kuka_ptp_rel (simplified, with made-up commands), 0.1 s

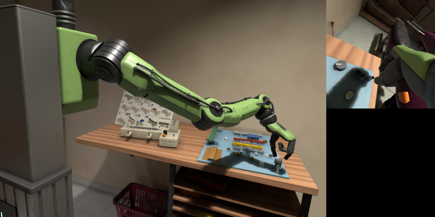R joints 40 47 49 -84 69, 481 -676 910, 0 0 -100, -15 -99 0, 13, tips 15 27 125, 15 66 126, 6 44 74, -10 40 66. Torso joints 707. Base. Camera -412 -556 1235, 89 41 -20, 42 -91 4

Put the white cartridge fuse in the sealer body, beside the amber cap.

GRIP(12.6)
